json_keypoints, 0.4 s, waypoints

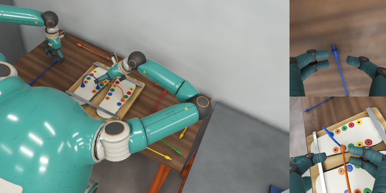R 411 5 892, -5 62 -79, 94 -24 -24, 42, tips 0 -30 129, 12 29 131, -12 29 131. L 467 317 807, -1 0 -100, -26 -97 0, 32, tips 0 25 130, 12 -24 131, -12 -24 131. Base. Camera -280 -398 1752, 62 17 -76, 43 -89 15
{"right": {"points": [416.6, -68.5, 986.5, 382.0, 12.8, 899.5, 440.4, -2.0, 884.6], "thumb": [0.0, -30.2, 129.4], "index": [11.5, 28.7, 130.8], "middle": [-11.5, 29.1, 130.8]}, "left": {"points": [467.4, 317.2, 926.9, 459.9, 292.1, 806.9, 473.2, 342.5, 806.9], "thumb": [0.0, 25.4, 129.6], "index": [11.5, -23.7, 131.0], "middle": [-11.5, -24.0, 130.9]}, "base": [0.0, 0.0, 0.000]}

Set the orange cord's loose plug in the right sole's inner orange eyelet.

{"right": {"points": [413.8, -52.3, 958.7, 396.7, 26.4, 866.7, 439.3, 9.7, 856.5], "thumb": [0.0, -23.3, 129.4], "index": [11.5, 18.7, 130.7], "middle": [-11.5, 19.1, 130.8]}, "left": {"points": [467.5, 317.1, 927.1, 460.0, 291.8, 807.1, 473.4, 342.6, 807.1], "thumb": [0.0, 25.3, 129.6], "index": [11.5, -23.8, 130.9], "middle": [-11.5, -23.4, 130.7]}, "base": [-0.1, -0.1, 0.000]}
